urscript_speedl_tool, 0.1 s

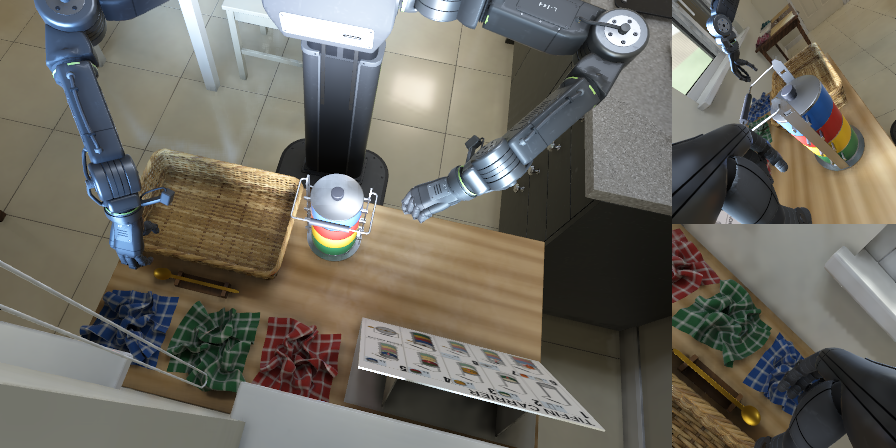R -343 876 350, 7 96 28, -21 29 -93, 48, tips 13 9 105, 17 68 106, 3 70 105, -10 70 102, -22 69 93. L 208 824 418, 0 100 0, 99 0 13, 26, tips 13 -13 105, 13 -66 105, 6 -37 62, -8 -34 56, -18 -33 50. Base. Camera 1069, 4 91 42, 100 -4 0

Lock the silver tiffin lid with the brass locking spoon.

speedl(in_tool([0.000, 0.058, 0.108, 0.00, 0.00, 0.00]), a=5) # right
rq_move(130) # right
set_thumb([0.000, 0.000, 0.000]) # right
set_index([0.000, -0.030, -0.001]) # right
set_middle([0.000, -0.017, 0.000]) # right
set_ring([0.000, -0.015, 0.000]) # right
set_little([-0.006, -0.030, -0.006]) # right
speedl(in_tool([0.000, 0.000, 0.000, 0.00, 0.00, 0.00]), a=5) # left
rq_move(174) # left
set_thumb([0.000, 0.000, 0.000]) # left
set_index([0.000, 0.000, 0.000]) # left
set_middle([0.000, 0.000, 0.000]) # left
set_ring([0.000, 0.000, 0.000]) # left
set_little([0.000, 0.000, 0.000]) # left
set_base([0.000, 0.000, 0.00])
